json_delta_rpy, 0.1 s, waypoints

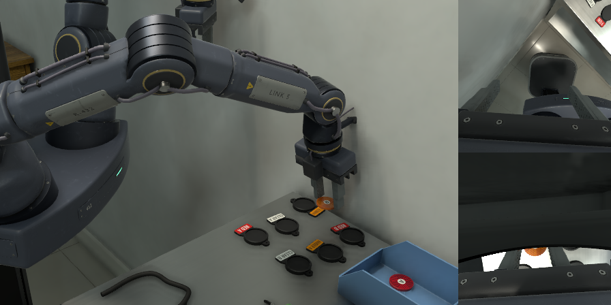R 614 67 54, 13 19 -97, 81 -58 0, 39. L 317 205 259, 0 0 -100, 0 -100 0, 110. Camera 646 -904 653, -21 86 -47, 97 23 0

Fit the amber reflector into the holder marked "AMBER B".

{"right": {"position": {"x": -31.8, "y": 26.6, "z": 2.2}, "rotation": {"roll": -0.4, "pitch": 0.2, "yaw": -0.4}, "grip": 0.33}, "left": {"position": {"x": 0.1, "y": 0.0, "z": 0.3}, "rotation": {"roll": 0.0, "pitch": -0.1, "yaw": 0.0}}}
